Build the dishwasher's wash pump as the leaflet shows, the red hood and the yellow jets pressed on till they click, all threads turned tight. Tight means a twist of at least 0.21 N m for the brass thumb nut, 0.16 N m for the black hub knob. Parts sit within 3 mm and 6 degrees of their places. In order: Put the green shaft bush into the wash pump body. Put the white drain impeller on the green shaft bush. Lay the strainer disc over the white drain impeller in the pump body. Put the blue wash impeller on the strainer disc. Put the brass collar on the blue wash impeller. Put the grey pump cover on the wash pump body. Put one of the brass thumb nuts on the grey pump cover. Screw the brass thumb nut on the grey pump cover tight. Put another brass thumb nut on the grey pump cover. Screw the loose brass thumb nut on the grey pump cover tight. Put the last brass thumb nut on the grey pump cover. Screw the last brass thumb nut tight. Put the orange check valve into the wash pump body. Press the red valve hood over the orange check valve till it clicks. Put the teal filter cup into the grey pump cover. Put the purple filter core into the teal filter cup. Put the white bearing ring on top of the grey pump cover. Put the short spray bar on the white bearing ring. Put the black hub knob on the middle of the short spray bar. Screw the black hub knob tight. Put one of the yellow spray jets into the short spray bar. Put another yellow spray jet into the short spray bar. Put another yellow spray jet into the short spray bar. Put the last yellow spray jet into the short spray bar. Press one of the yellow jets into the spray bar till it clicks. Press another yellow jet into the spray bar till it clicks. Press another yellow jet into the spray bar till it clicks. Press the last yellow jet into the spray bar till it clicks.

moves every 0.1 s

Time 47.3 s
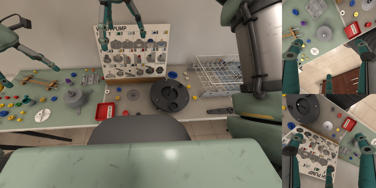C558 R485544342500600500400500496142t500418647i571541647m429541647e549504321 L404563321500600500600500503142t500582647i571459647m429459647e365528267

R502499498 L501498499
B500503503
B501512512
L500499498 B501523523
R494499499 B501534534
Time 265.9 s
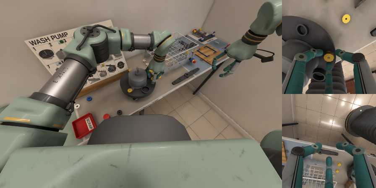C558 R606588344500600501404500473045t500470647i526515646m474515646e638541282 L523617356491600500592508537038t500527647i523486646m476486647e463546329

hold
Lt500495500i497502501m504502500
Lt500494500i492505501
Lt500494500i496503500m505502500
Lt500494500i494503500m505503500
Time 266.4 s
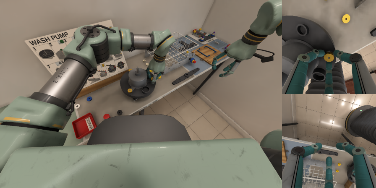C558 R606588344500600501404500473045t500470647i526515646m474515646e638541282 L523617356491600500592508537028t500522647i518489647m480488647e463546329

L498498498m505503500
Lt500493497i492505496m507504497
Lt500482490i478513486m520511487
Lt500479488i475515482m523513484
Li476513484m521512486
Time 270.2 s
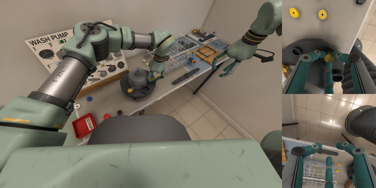C558 R606588344500600501404500473045t500470647i526515646m474515646e638541282 L523617356492600500595508469019t500517645i514492645m483491646e464543328

Lt500474485i468516476m532520475
Lt500487494i483508491m517511491
Lt500501500i500500501m501500500
Lt500502500i501499500m499499500
L499499498t500502500i502499500m498499500
Lt500503499i502499499m497499499
Lt500506500i506497500m495498500
Li507496500m496498500
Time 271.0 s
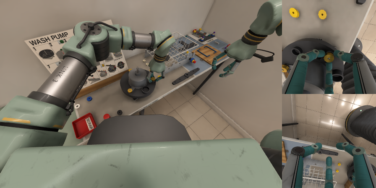C558 R606588344500600501404500473045t500470647i526515646m474515646e638541282 L523617356491600500595508469029t500523645i518489646m479488646e465543328

Li505497501
hold
hold
L498498499500495499500
L497497498500488497500t500501501
L496497497501481496500
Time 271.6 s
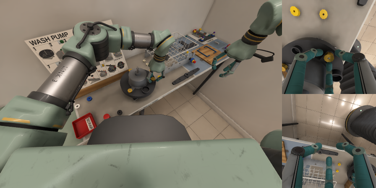C558 R606588344500600501404500473045t500470647i526515646m474515646e638541282 L523617356493600499597507475038t500527646i523487647m477487646e464543328

L497497498501479496500
L499498501501478496500
L502498507501478495500
L499499510501483496500
L494499512501491498500
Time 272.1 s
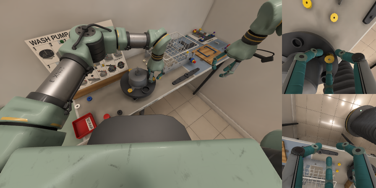C558 R606588344500600501404500473045t500470647i526515646m474515646e638541282 L523616358500600499600500508039t500527647i523487647m475486647e460546329

L491499514
L494499518
L502499519m505502499
L512499517m506503499
L519499508m505504499
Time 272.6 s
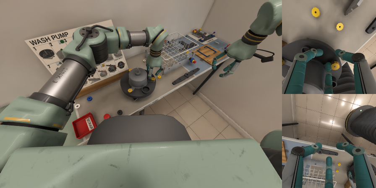C558 R606588344500600501404500473045t500470647i526515646m474515646e639541282 L523617366500600500599500510039t500527647i523487647m477483647e464547329

L522498498
L519498486
L513498478
L502499475m494503501
L492500477m491501502
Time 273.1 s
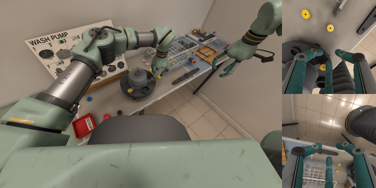C558 R606588344500600501404500473045t500470647i526515646m474515646e638541282 L530616363500600500599500510033t500527647i523487647m483489645e468546328

L484500484m492499502
L480499492m493496502
L480498501m495496502
L482498508
L487499513
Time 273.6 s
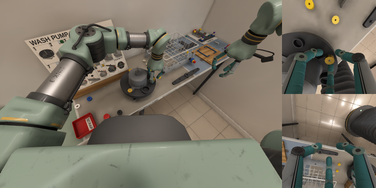C558 R606588344500600501404500473045t500470647i526515646m474515646e638541282 L523616359500600500599500510042t500527647i523487647m470488648e460545329

L493499517m504499499
L502499518m507499499
L512499516m509501498
L520499508m508503498
L523499498m505504498
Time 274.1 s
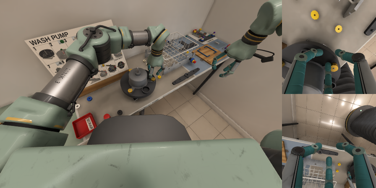C558 R606588344500600501404500473045t500470647i526515646m474515646e639541282 L525617367500600500599500510040t500527647i523487647m477481647e467546328

L519498487m503505499
L513499478
L503494477m495503501
L494487481m492502502
L484484483500496501500m489501503
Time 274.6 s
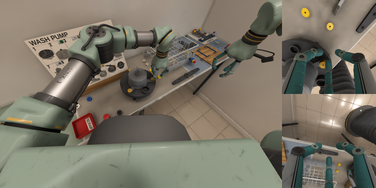C558 R606588344500600501404500473045t500470647i526515646m474515646e638541282 L529615361500600500600500510033t500527647i523487647m483489644e467545328

L476487482500491502500m490499503e477493504
L479494484500487504500m495498501
L488501490500486504500m500498500
L497508496500486505500m502498500
L500513498501486505500
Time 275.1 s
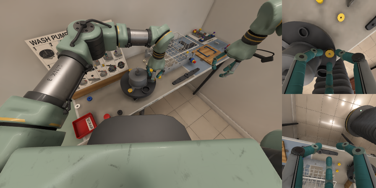C558 R606588344500600501404500473045t500470647i526515646m474515646e639541282 L523613356495600500596505528039t500527647i523486647m476487647e462543329

L500512499501489504500
L499507499
L498501498500498500500
hold
hold
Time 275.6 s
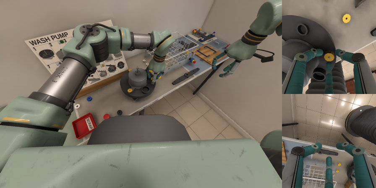C558 R606588344500600501404500473045t500470647i526515646m474515646e638541282 L523616356491600499592508537038t500527647i523487647m477487647e463545329

Lt500498500i499500500m501501500
L500499499t500494500i495503500m505503500
hold
Lt500494500i495503500m505503500
Lt500495500i495503500m505503500
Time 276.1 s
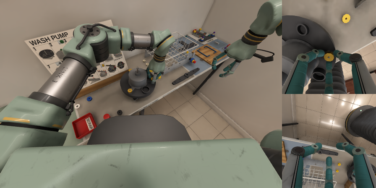C558 R606588344500600501404500473045t500470647i526515646m474515646e638541282 L523617356491600499592508537027t500521647i519489647m481489647e464545329

Lt500494497i493504497m507504497
Lt500481490i478513486m522512486
Lt500473483i468518475m531518475
Lt500478488i474515482m525514482
L499497498500502500500t500480489i476514484m524514484
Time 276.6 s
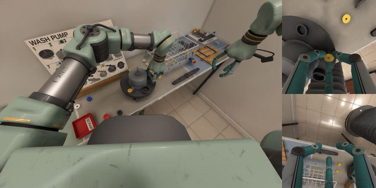C558 R606588344500600501404500473045t500470647i526515646m474515646e638541282 L523617356492600499592508537020t500518646i516491645m484491645e463545328

L499497498500506500500t500475485i470517478m530517477
L499497498499510500500t500471482i466519473m534519472
L499497498499511500500t500469479i464521468m537521467
L499497498499511500500i464520468
L499497498499511500500i464520469
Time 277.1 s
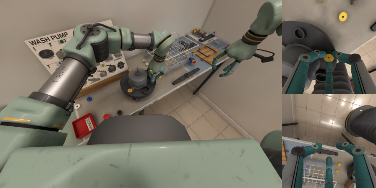C558 R606588344500600501404500473045t500470647i526515646m474515646e638541282 L523617356491600499596508525019t500518645i515492645m484491645e464544328

L499497498499511500500i464520468
L498497498499511500500t500469479i463521467m538522465
L498497498500511500500i463521466
L498497498499512500500t500468478m539522464
L499497498499512500500m539521464
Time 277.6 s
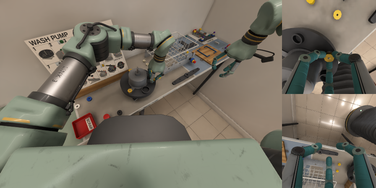C558 R606588344500600501404500473045t500470647i526515646m474515646e638541282 L523617356491600500599509508019t500518645i514491645m484492645e464544328

L499497497499511500500
L498497497499511500500
L498497498499511500500
L498497498499511500500
L498497498499511500500i465524466m540519464
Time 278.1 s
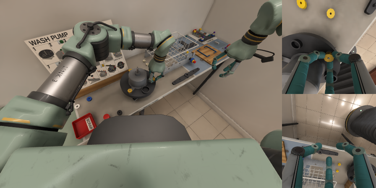C558 R606588344500600501404500473045t500470647i526515646m474515646e638541282 L523617356491600499599509490019t500517645i514488645m483494645e464543328

L498497498499511500500
L498497499499511500500i465527465m541516464
L498497499499511500500
L498497499500511500500
L498497499500508500500t500469479i466529465m542514464
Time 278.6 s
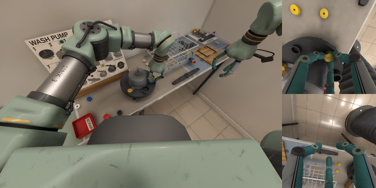C558 R606588344500600501404500473045t500470647i526515646m474515646e638541282 L523617356491600499596508473019t500517644i512487645m483496645e464542328

hold
Li468531465m543512464
hold
hold
L498497499501491500500t499477487i474525477m534509477
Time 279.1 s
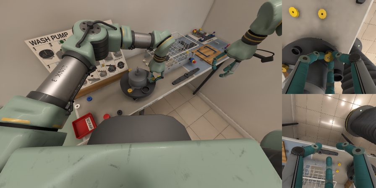C558 R606588344500600501404500473045t500470647i526515646m474515646e638541282 L523617356491600500595508470019t500517644i513487645m483496645e464542328

L498497499502481500500t500493497i492508495m511503495
L498497499502476500500t500501500i500499500m499500500
L499497499502478500500t500502500i501498500m498500500
L499498499501485500500t500502499i501497499m497500499
L499499499501489500500t500503499i503497499m496498499
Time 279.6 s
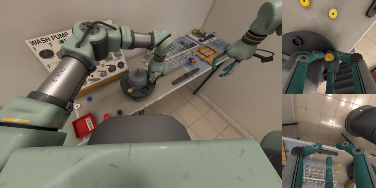C558 R606588344500600501404500473045t500470647i526515646m474515646e638541282 L523616356492600499600508500026t500521645i516485645m480495645e464543328

L499499499502477500500t500506500i506499500m495494500
L499499498503462500500t500507501i506500501m496493501e501508500
L499499498503467500500t500504501i505501501
Lt500501501i503501501m499497501
L499498499501496500500m500498501
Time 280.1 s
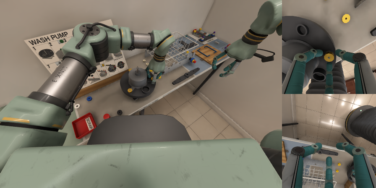C558 R606588344500600501404500473045t500470647i526515646m474515646e638541282 L523616356492600499593508537038t500527646i523486646m476487646e464544329

hold
hold
L499499498500500500500t500497500i497503500m503502500
Lt500492500i494504500m507504500
Lt500489496i486509494m515508494
Lt500499500i498501500m502501500
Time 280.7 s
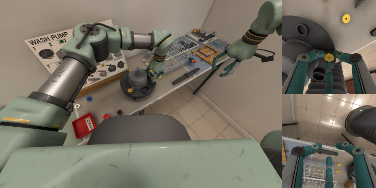C558 R606588344500600501404500473045t500470647i526515646m474515646e638541282 L523616356491600499592508537023t500520645i517490645m483491645e464544329

Lt500500501i500501500m501500500
Lt500483492i478513487m522512487
L499498499t500466479i461523466m539522466
Lt500465475i459524460m540524460
hold
L499497499500504500500m539524460
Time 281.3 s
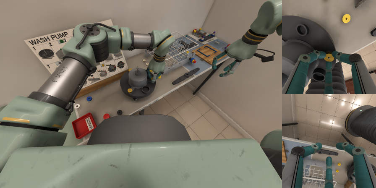C558 R606588344500600501404500473045t500470647i526515646m474515646e638541282 L523617356492600499592508537019t500518645i514490645m485490645e464544328

L499497498500508500500t500466475i461525459m540525459
L499497498499510500500i461526458m540525457
L499497498499511500500t500464472i460527454m542525453
L500497498499511500500i460528454m543525453
L500497498499511500500t500463471
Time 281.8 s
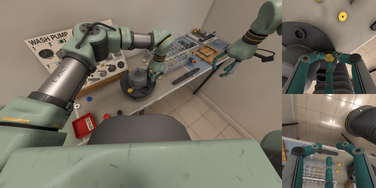C558 R606588344500600501404500473045t500470647i526515646m474515646e638541282 L523617356492600500597508523019t500518644i512488644m484492645e464544328

L500497498499511500500i462529454m544524452
L499497497499511500500
L499497497499511500500i463531455
L499497497499511500500
L499497497499511501500
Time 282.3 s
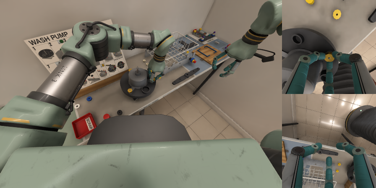C558 R606588344500600501404500473045t500470647i526515646m474515646e638541282 L523617356492600499599508507019t500518644i511488644m484492645e464543328

L499497497499511500500
L500497497499509500500t500463472i464532455m545522452
L499497497500507500500
L499497497500505500500
L499497497500504500500
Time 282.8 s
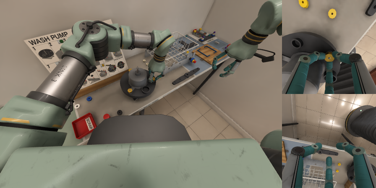C558 R606588344500600501404500473045t500470647i526515646m474515646e638541282 L523617356492600500599508494019t500518644i511488644m484492645e464542328

L499497497499504500500
L499497497499505501500t499464472i465533455m545522453
L499497497499505501500
L499497497500504500500
L500497497500504500500t499463471i464533454m545522452
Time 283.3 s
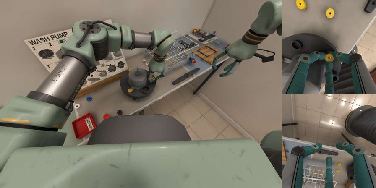C558 R606588344500600501404500473045t500470647i526515646m474515646e638541282 L523617356491600500599509489019t500518644i512488644m484492645e464542328

L500497497500504500500
L500497497499505500500
L499497497499505500500
L499497497499505500500t499463471i465534453m545522451
L499497497500504500500
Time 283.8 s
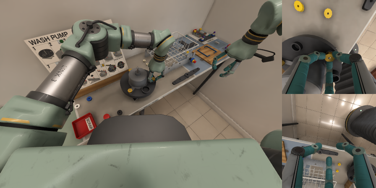C558 R606588344500600501404500473045t500470647i526515646m474515646e638541282 L523617356492600499598508483019t500518644i512488644m484492645e464542328

L499497497500504500500
L500497497500505501500
L500497497499505501500t499462471m545521452
L500497497499505500500t499462471i465535454
L499497497499504500500t499463471i465535453
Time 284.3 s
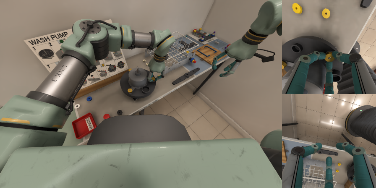C558 R606588344500600501404500473045t500470647i526515646m474515646e638541282 L523617356491600500597508477019t500518644i512489644m484492645e465542328

L499497497500505500500t499463471
L500497497500505500500t499462471
L500497497500505500500t499462471
L499498498500500500500t498462471
Lt498462471i466536453m546520452
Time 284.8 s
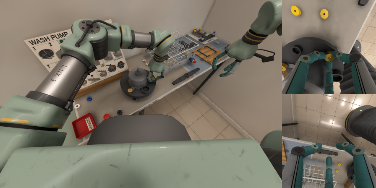C558 R606588344500600501404500473045t500470647i526515646m474515646e639541282 L523617356492600500596508473019t500518644i512489644m484492645e464542328

Lt498462471
Lt498462471
Lt498462471m545521452
Lt498464473i465534454m543522454
Lt499480489i476521480m526512483
Lt500501500i499500500m500501500
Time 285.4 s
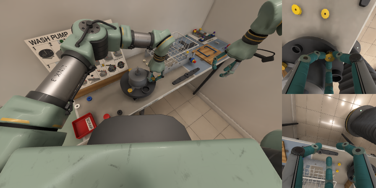C558 R606588344500600501404500473045t500470647i526515646m474515646e638541282 L523617356492600500597508475019t500518645i513490644m485491645e464542328

L499497498t500501500i501500500m499499500
L499497498t500502500i503499500m499499500
L499496498t500503500i503500500m498498500
L499495498t500503500i503500500
L499493499t500502500
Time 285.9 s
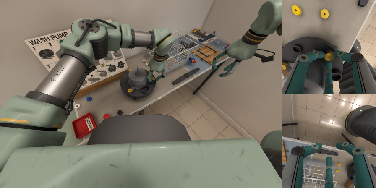C558 R606588344500600501404500473045t500470647i526515646m474515646e638541282 L523615356492600500596508474028t500523645i517487645m481489646e464541328

L498491499t500500499m499499499
L498491499t500501500i504499500m497499500
Lt500502501i505499501m496498501
Lt500503502i505499501
hold
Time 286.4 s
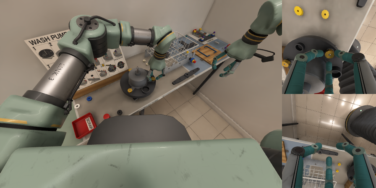C558 R606588344500600501404500473045t500470647i526515646m474515646e638541282 L523613356492600500596508474036t500526646i522486646m478487646e464539328

Lt500502501
Li502500500m499499500
L499498498t500501500
L499497498t500501500m499500500
Lm499500500
L499496499
L499488499
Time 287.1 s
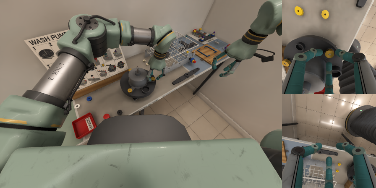C558 R606588344500600501404500473045t500470647i526515646m474515646e638541282 L523612356492600500596508474039t500528647i524486646m476486646e464539328

L499475499
L499459498
L498446498
L494441496500497499500
L489444494500491499500
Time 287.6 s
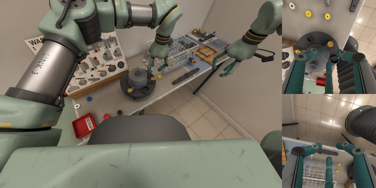C558 R606588344500600501404500473045t500470647i526515646m474515646e638541282 L522592356492600500597508476040t500528647i524486646m476486646e463527326

L480451491499485498500
L471457488498481498500
L460463484498478498500
L451468480498474497500
L441474476499469496500
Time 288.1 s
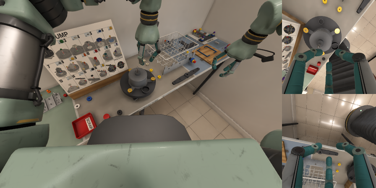C558 R606588344500600501404500473045t500470647i526515646m474515646e638541282 L506574349497600496599503510040t500528647i524486646m476486646e446515323

L434479473499465496500e424499489
L430484471499461495500
L428488470499458495500
L428491471500456495500
L427491472501455495500
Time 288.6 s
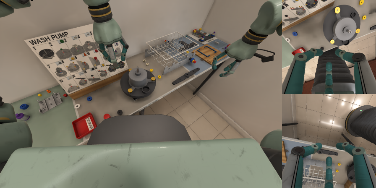C558 R607588344500600501404500473045t500470647i526515646m474515646e639541282 L475568337508600498573496568040t500528647i524486646m476486646e408516313

L426491476502454495500
L425491481502453495500
L424492488503453496500
L424492495504452497500
L441494498503463498500
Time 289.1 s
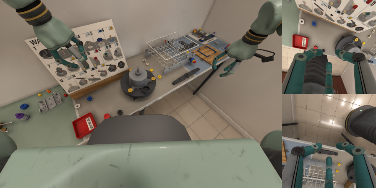C558 R607587345500600501404500473045t500470647i526515646m474515646e639541282 L440564332513599512506488599040t500528647i524486646m476486646e378523290

L468496499501479499500
hold
L500499500
hold
hold
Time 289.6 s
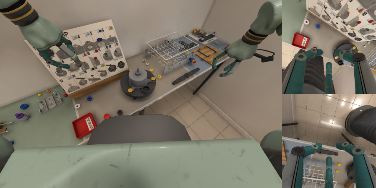C558 R607588345500600501404500473045t500470647i526515646m474515646e639541282 L435564332512598513495488599040t500528647i524486646m476486646e373525284

hold
L472496502503484500500
L446494506505467499500
L427492510506455499500
L424493511505454500500
